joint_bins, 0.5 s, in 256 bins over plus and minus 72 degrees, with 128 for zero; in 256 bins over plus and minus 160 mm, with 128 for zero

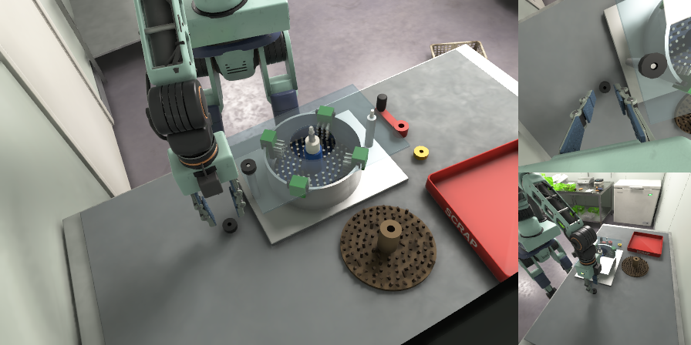R joints 10 46 9 83 -8 53 -11, 602 -43 927, -1 0 -100, -20 98 1, 44. Torso joints 393. Base. Camera 1020 76 1578, -60 -5 -80, 11 98 -14

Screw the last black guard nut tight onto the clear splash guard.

128 131 128 129 128 125 128 81 128 128 128 128
